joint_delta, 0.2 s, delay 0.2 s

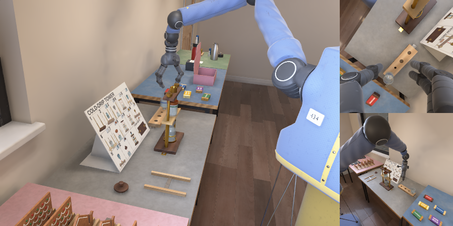R joints 31 130 -53 109 -65 27 91, 287 -867 241, -1 2 -100, 100 -8 -1, 68, tips 0 -46 177, 15 45 178, -15 44 178. Torso joints 554. Base. Camera 1035 493 744, -45 -80 -40, -88 47 6

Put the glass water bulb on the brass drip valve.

R497459412402546485417501t500500500i500500500m500500500 B500500500
